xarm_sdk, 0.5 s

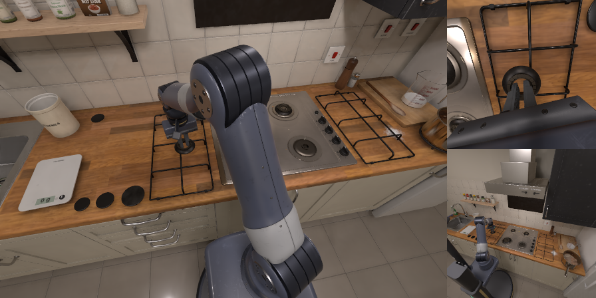R 512 208 99, 0 0 -100, -23 97 0, 11. Base. Head -10 52. Camera 15 141 675, 61 -11 -79, -17 -99 0
arm.set_servo_cartesian([512.0, 207.9, 98.7, 179.8, 0.1, -166.7])
arm.set_gripper_position(88)
base.move(0.0, 0.0, 0.0)
head.move(-9.9, 51.9)

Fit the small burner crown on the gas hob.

arm.set_servo_cartesian([522.4, 62.9, 96.9, 180.4, -0.3, -183.6])
arm.set_gripper_position(108)
